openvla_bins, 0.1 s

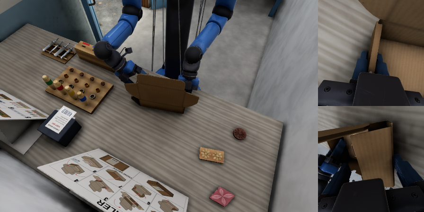R -86 -107 856, 62 52 59, -76 18 63, 94. L 125 -22 881, -11 90 43, -98 -17 11, 19. Base. Camera 770, -1 -51 -86

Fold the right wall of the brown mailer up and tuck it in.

132 129 126 128 128 128 200 128 128 128 128 128 128 52 128 128 128
